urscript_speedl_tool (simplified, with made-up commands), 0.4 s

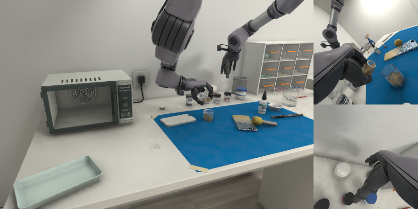R 383 235 1145, 0 100 0, 12 0 99, 96, tips 15 -12 123, 26 105 124, 5 106 125, -16 106 122, -40 102 103. L 220 299 885, 49 84 23, -82 53 -22, 28, tips 15 -25 124, 22 -68 125, 5 -69 125, -12 -42 56, -28 -39 51. Base. Camera 373, 0 34 94, 100 0 0

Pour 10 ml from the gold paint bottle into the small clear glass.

right: speedl(in_tool([0.000, 0.000, 0.000, 0.00, 0.00, 0.00]), a=5)
right: rq_move(0)
right: set_thumb([0.000, 0.000, 0.000])
right: set_index([0.000, 0.000, 0.000])
right: set_middle([0.000, 0.000, 0.000])
right: set_ring([0.000, 0.000, 0.000])
right: set_little([0.000, 0.000, 0.000])
left: speedl(in_tool([0.007, 0.001, -0.004, 0.05, -0.16, 0.10]), a=5)
left: rq_move(218)
left: set_thumb([0.000, 0.000, 0.000])
left: set_index([0.000, 0.000, 0.000])
left: set_middle([0.000, 0.000, 0.000])
left: set_ring([0.000, 0.000, 0.000])
left: set_little([0.000, 0.000, 0.000])
set_base([0.000, 0.000, 0.000])
